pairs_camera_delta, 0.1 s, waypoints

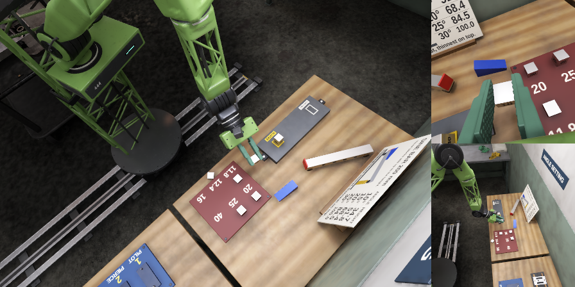R 133 62 856, 53 84 14, -83 54 -13, 23. Base. Camera 931, -14 -43 -89

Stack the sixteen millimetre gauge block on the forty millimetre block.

position x=+21 y=-23 z=+5 rotation rx=+0.2 ry=+0.4 rz=+0.7 grip=-10 | base forward=+0 left=+0 turn_left=+0.0
